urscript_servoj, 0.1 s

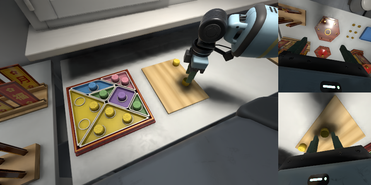R joints 115 70 -85 114 86 -89 -11, 464 -363 62, 0 0 -100, -82 58 0, 43. L joints 35 113 12 89 114 -102 4, 405 561 308, 0 0 -100, 0 100 0, 110. Torso joints 305. Base. Head -23 55. Camera 212 -28 454, 53 -22 -82, -39 -92 0
servoj([2.0046, 1.2207, -1.4782, 1.9890, 1.4997, -1.5463, -0.1887]) # right
rq_move(156) # right
servoj([0.6119, 1.9801, 0.2057, 1.5594, 1.9883, -1.7885, 0.0726]) # left
rq_move(0) # left
set_torso([0.305])
set_base([0.000, 0.000, 0.0000])
set_head([-0.4005, 0.9582])

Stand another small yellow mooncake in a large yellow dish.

servoj([1.9888, 1.2132, -1.4852, 1.9850, 1.4831, -1.5337, -0.1841]) # right
servoj([0.6108, 1.9806, 0.2059, 1.5592, 1.9885, -1.7881, 0.0724]) # left
set_base([0.000, 0.000, -0.0001])
set_head([-0.3991, 0.9582])
